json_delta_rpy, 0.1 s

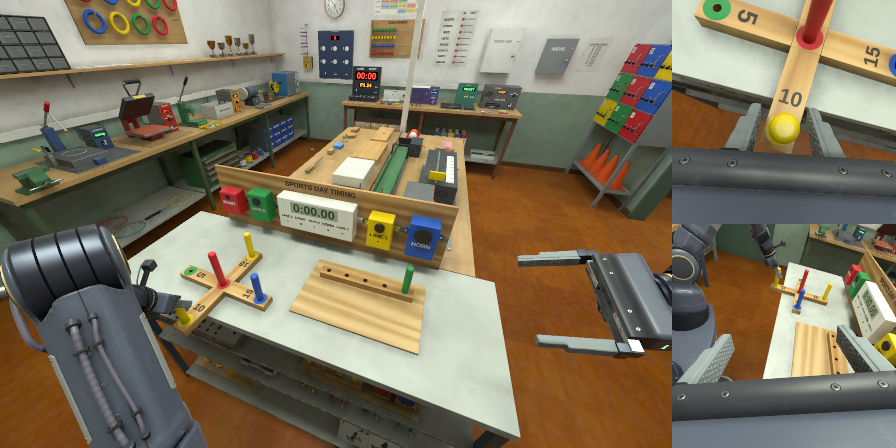R 344 -227 430, 14 93 -35, 95 -3 30, 110. L 438 559 104, 58 0 -81, 0 -100 0, 48. Base. Camera 58 16 734, 80 15 -59, 18 -98 0

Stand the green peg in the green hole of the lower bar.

{"left": {"position": {"x": -1.7, "y": -0.3, "z": 7.9}}}
